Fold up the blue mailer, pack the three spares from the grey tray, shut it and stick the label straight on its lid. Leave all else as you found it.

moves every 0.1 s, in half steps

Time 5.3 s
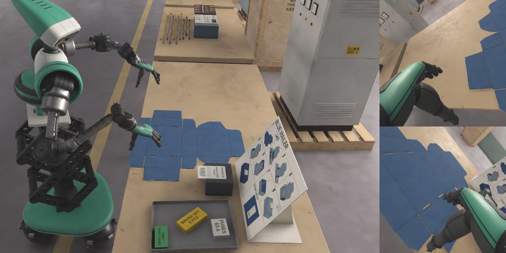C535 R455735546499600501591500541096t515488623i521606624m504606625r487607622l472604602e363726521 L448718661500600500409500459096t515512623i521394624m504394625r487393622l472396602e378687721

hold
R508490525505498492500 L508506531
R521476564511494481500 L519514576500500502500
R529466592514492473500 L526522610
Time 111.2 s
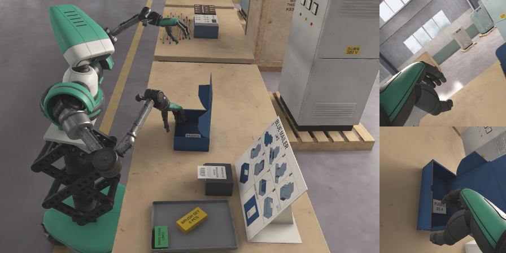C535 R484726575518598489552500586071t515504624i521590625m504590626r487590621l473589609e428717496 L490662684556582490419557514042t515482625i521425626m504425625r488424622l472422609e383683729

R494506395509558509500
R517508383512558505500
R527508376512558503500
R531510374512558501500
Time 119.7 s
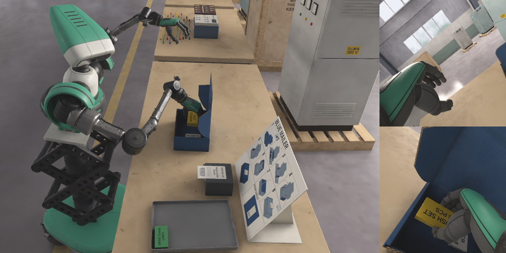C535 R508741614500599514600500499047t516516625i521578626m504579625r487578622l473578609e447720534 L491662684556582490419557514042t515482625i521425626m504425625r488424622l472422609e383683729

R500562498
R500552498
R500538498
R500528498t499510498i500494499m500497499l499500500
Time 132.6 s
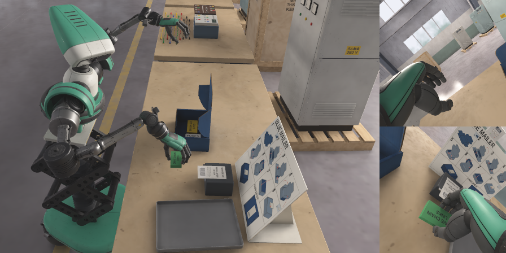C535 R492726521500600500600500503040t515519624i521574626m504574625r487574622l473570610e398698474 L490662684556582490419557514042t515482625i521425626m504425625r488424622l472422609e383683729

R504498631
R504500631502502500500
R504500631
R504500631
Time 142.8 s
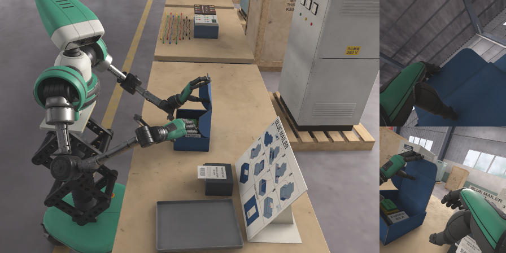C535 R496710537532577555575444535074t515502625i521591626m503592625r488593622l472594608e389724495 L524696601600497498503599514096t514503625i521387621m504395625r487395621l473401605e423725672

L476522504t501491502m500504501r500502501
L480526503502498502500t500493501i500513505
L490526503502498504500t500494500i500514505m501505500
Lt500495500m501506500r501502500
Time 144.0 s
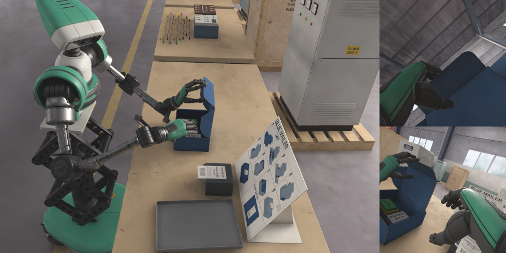C535 R497710537532577555575444535074t515502625i521591626m503592625r488593622l472594608e390724495 L519699601600497498503599514066t515481627i520397625m504403626r487399622l472402606e421727673

R502500500 L504504504t501493499i500515504m500504500
Lt501493498i500516503m500505500r500502500l500501501
Lt500512497i501514500m500512499r500509500l499504502
Lt499520498i501507498m500504499l499503501
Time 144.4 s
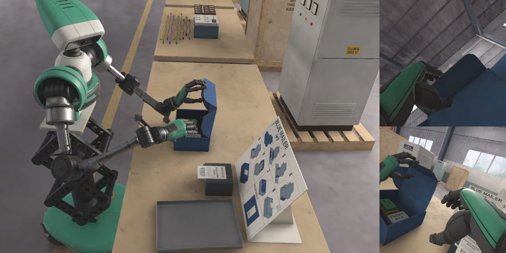C535 R497710537532577555575444535074t515502625i521591626m503592625r488593622l472594608e390724495 L519699601600497498503599514056t516481625i520407627m504412625r487405622l472406608e421727673

L502500500500500500500t499525499i501498497m500496500r500502499l500499499
Li501498497m500491500
Li501500499m500494500l500497499
Lr500499500l500500501
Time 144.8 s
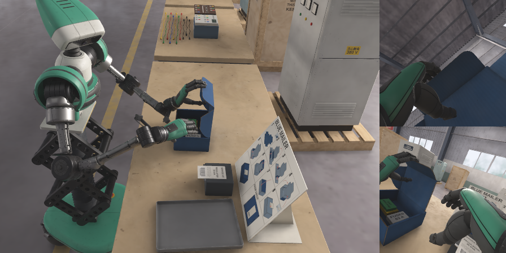C535 R497710537532577555575444535074t515502625i521591626m503592625r488593622l472594608e390724495 L519699601600497498504599514083t515501625i521402623m504405625r487405621l473404606e421727673

hold
Li502504501l500499500
L502502504i502505502m500501500
R498502500 L503506508502498502500i502506502
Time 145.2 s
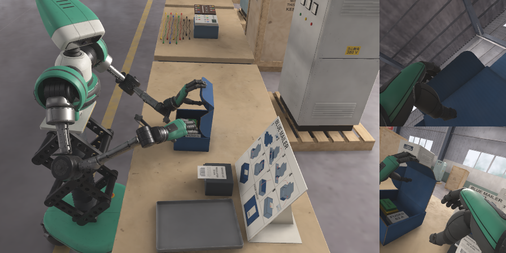C535 R497710537532577555575444535074t515502625i521591626m503592625r488593622l472594608e390724495 L519699601600497498504599514083t515501624i521401623m504405625r487404621l473404607e421727673

L502510506502496506500t500499500i500509502r500505500l500503501
L500514502501496510500t500493501i499513502m500501500r500508500l500507503
L500522498501498512500t500484501i499516502m500504500
L502528500501500512500t501473499i500521501m500507500
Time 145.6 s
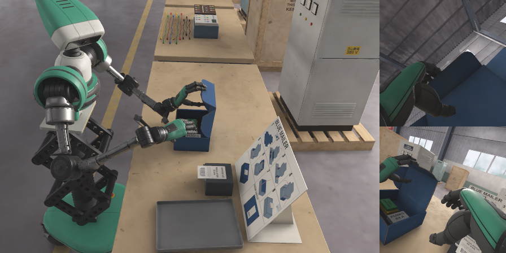C535 R496711537532577555575444535074t515502625i521591626m503592625r488593622l472594608e389724495 L519702600600503499497599514069t515492625i520408625m504407625r487411621l473410609e419729673

L508534501i500518501r500504500
L514538503502498504500t501482498i500515500m500505500r500504500
L506530504502498504500t500494499i500511500m500502500
L486514505500498506500t499507501i500503500m501500500r500499500l500499500
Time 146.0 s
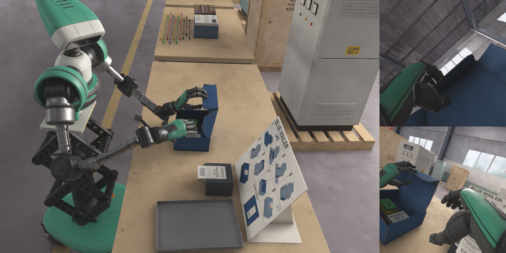C535 R497711537532577555575444535074t515502625i521591626m503592625r488593622l472594608e389724495 L519708600600506498494599514041t516471624i520418626m504413625r487415621l473411609e419729672

R500500500 L463498509497498516500t499517501i500498500m500501500r500499500
L443486514496498532500t499525501i501491500m500496500r500493500l500496499
L432484521492498550500t500512500i501501500m500503500r500501500l499501500e446526522
L434492527487500563500t500510500i500498500m500498500r500497500l500498499e457518519
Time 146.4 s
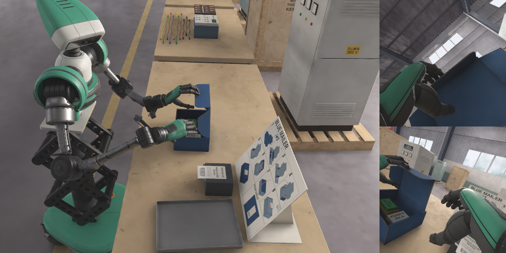C535 R497711537532577555575444535074t515502625i521591626m503592625r488593622l472594608e389724495 L507707602594533498468594509066t515492625i522411626m504412625r487412621l472410609e410734675

R522500502506490502500 L447500536489504567500t500506500i500498500m500497500r500496500l500497499e476504524
R562498501516474507500 L464506550497508564500i499496500m500495500r500495500l500497499e495488542
R594496503523462510500 L478510559502512558500m500497500l500498500
R603494514523464508500 L488512575506518559500i499500500e504472556
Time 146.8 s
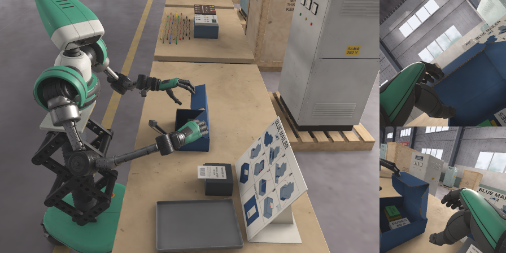C535 R510710539515571569569443543074t515502625i521591626m504592625r488593622l472594608e405721499 L498709613571570492431571511078t515498625i521406625m505404625r487408622l472406608e407732683

R601494523518472505500 L493514590508522559500i499501500e496476552
R596492533512482503500 L498512604502530552500t500500499i500501500m499504500e481484547
R595492541 L507510617491540543500i500501500m499505500e467494536
R574496535 L519506622478546530500e469506516
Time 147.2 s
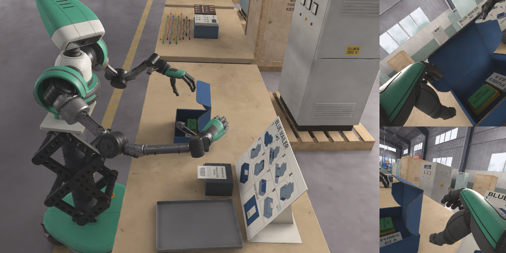C535 R529708547505565576565440547074t515502625i521592626m503592625r488593622l472594607e431707512 L498712635539589477415544530076t515498624i521407625m504408625r487408621l473408608e404729693

R537498519 L527500622469550518500i500501500m500501500e489514489
L536496609461552509500e521502482
L552490584460548505500e555478486
L565486565460542503500
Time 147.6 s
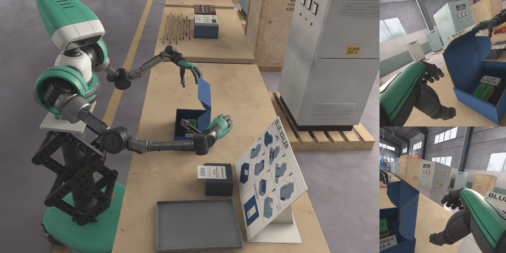C535 R531708548506566575565441547074t515502625i521591626m504592625r488593622l472594608e434704514 L506711655518580443426549546075t515498624i521408625m504408625r487408621l473408608e407728691

L575486542464536501500
L581488520470526500500
L584490498478520500500
L590492475488512501500
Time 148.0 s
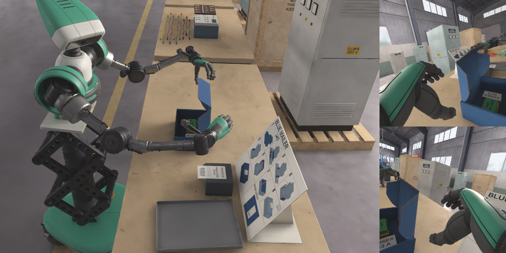C535 R532708548506566575566441547074t515502625i521591626m503592625r488593622l472594608e434704514 L523708658505566425435559548075t515498624i521408625m504408625r487408621l473408608e427714686

L591494457
L559500466
R500500500 L521502487
hold
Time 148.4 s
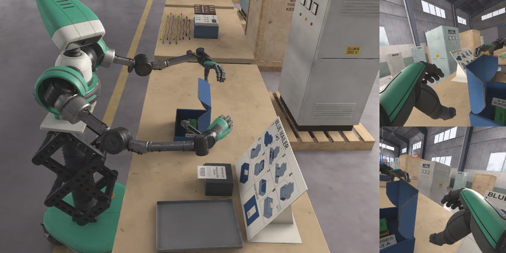C535 R532708548506566575566441547074t515502625i521591626m504592625r488593622l472594608e434704514 L533707652504566425436559549075t515498624i521408625m504408625r487408621l473408608e438701680

L500502504
hold
hold
hold
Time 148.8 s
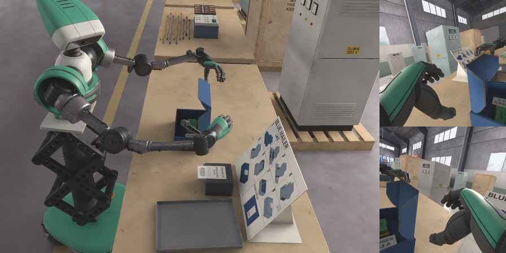C535 R532708548506566575566441547074t515502625i521591626m504592625r488593622l472594608e434704515 L533707652504566425435559549075t515498624i521408625m504408625r487408621l473408608e438701680

hold
R496498502
hold
R496498500
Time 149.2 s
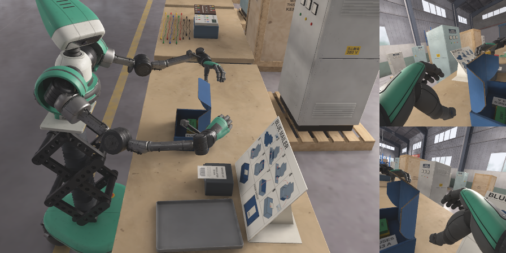C535 R531708548506566575566441547074t515502625i521591626m504592625r488593622l472594608e434704514 L533707652504566425435559549075t515498624i521408625m504408625r487408621l473408608e438701680

hold
hold
hold
R494498528 L492500471
R488500557 L484500445
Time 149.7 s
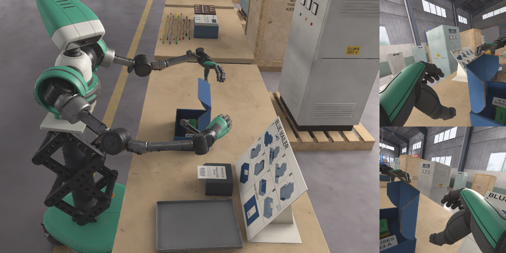C535 R531708550506566575566441547074t515502625i521591626m503592625r488593622l472594607e433706514 L533707650504566425435559549075t515498624i521408625m504408625r487408621l473408608e438703680

R483502569 L479500432498502500500
R481500563t500501500i500499500m500499500r500498500l500499500 L477498436t500498500r500501500l500499500
R476500552t500504500i499498500 L474500446i500502500m500501500
R473502542t500501500i500499500m501498500l500497501 L471502460t500497500i500503500m500503500r500503500l500501500
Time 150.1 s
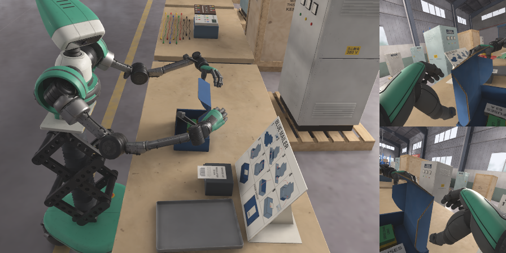C535 R527708562506566575566441547074t515502625i521591626m504591625r488592622l473593608e429713516 L529708638504566425436559549075t515498624i521408625m504408625r487408621l473408608e433713676

R470504532500498500500t500503500i500499500r500497500 L468504470t500495500i500502500m500501500
R468506528t500512500i500493500m500496500r500496500l500496501 L468506476t500489500i500504500m500503500r500504500l500503501
R470510522t500503500i500496500m500496500 L470508478t500498500i500501500m500501500
R474510520t501506500m500498500r500496500l500496501 L473510480t501491500i500505500m500504500r500505500l500504501
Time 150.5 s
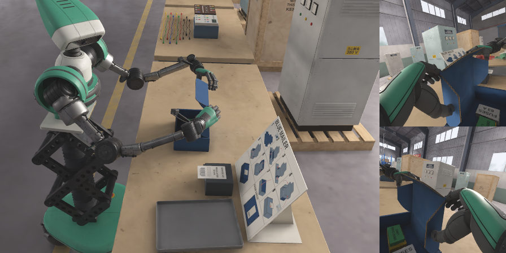C535 R521709569506566575565441547064t514509625i521587626m504588625r488588622l473589609e424718516 L522709632504566425436559549065t514491624i521412625m504411625r487412621l473410609e428720675

R481512519t501515499i500493500m500496499 L479512482t502483499i500510500m500507500
R485514517t502527496i500487500m500493499 L485514483t502480499i500511500r500505500l500505500
R487516515t502527495i499486499 L487516485t502473495i500515499m500508499
R487518513t503525493i500481497m500487499r500497500l500498500 L487518487t502481496i500511499
